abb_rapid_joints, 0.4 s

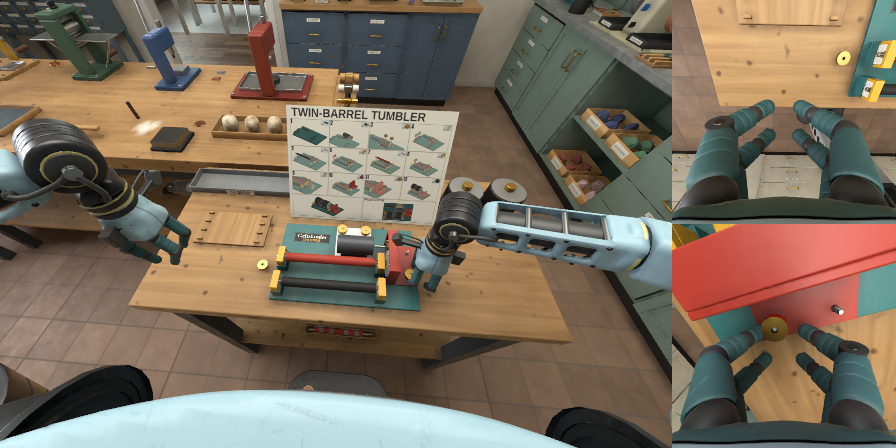R joints 81 54 -103 119 -105 75 -96, 382 -180 36, -1 0 -100, 97 -26 0, 32, tips 18 -26 132, 19 22 131, -19 22 131, -19 -22 131. L joints 73 95 -69 134 -87 91 -50, 328 339 177, 0 0 -100, 1 -100 0, 18, tips 18 17 131, 19 -17 131, -19 -17 131, -19 18 131. Torso joints 770. Base. Camera 123 4 581, 58 5 -81, 8 -100 0
T_ROB_R: MoveAbsJ [80.8,53.5,-103.2,119.5,-105.1,75.2,-96.2], vmax, fine, tool0;
T_ROB_R: g_MoveTo 32.5;
T_ROB_R: Set_thumb [17.9,-26.3,131.6];
T_ROB_R: Set_index [18.6,22.3,131.2];
T_ROB_R: Set_middle [-18.6,21.7,130.8];
T_ROB_R: Set_ring [-18.6,-21.8,131.2];
T_ROB_L: MoveAbsJ [72.8,95.3,-69.4,134.4,-86.6,91.2,-50.2], vmax, fine, tool0;
T_ROB_L: g_MoveTo 18.3;
T_ROB_L: Set_thumb [18.4,17.2,131.1];
T_ROB_L: Set_index [18.6,-17.3,131.1];
T_ROB_L: Set_middle [-18.6,-17.5,130.9];
T_ROB_L: Set_ring [-18.6,17.7,130.8];
Set_torso [770.3];
Set_base [0.0,0.0,0.0];

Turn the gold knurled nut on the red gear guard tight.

T_ROB_R: MoveAbsJ [81.1,57.4,-104.7,125.3,-107.5,74.9,-93.7], vmax, fine, tool0;
T_ROB_R: g_MoveTo 26.5;
T_ROB_R: Set_thumb [18.7,-21.3,130.8];
T_ROB_R: Set_index [18.6,21.7,131.1];
T_ROB_R: Set_middle [-18.6,21.8,130.8];
T_ROB_R: Set_ring [-18.6,-21.4,130.8];
T_ROB_L: MoveAbsJ [72.9,95.5,-69.4,134.9,-86.5,91.2,-50.0], vmax, fine, tool0;
T_ROB_L: g_MoveTo 18.1;
T_ROB_L: Set_thumb [18.4,17.4,131.3];
T_ROB_L: Set_index [18.6,-17.4,131.0];
T_ROB_L: Set_middle [-18.6,-16.7,130.8];
T_ROB_L: Set_ring [-18.6,17.8,130.8];
Set_base [0.2,0.1,0.0];
